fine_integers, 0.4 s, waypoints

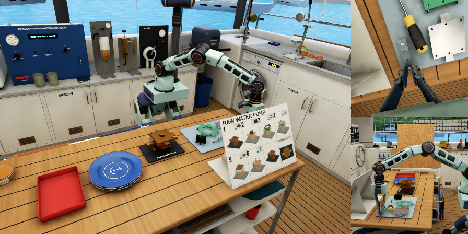R 626 252 42, 0 0 -100, -100 0 0, 14. Base. Camera 1385 -662 745, -75 43 -50, 47 88 5
62631,25162,4195,-22160,22199,33,1380,0,0,0

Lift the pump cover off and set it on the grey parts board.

62545,25214,5494,-22166,22200,45,2286,-8,5,-1
